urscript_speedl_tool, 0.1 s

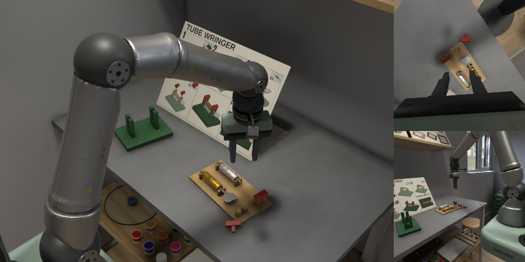R 112 780 868, 0 100 0, -99 0 -13, 44. Camera 1823, 0 63 78, 100 0 0

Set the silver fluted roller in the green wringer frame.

speedl(in_tool([-0.181, 0.011, 0.150, 0.00, -0.01, -0.78]), a=5)
rq_move(153)
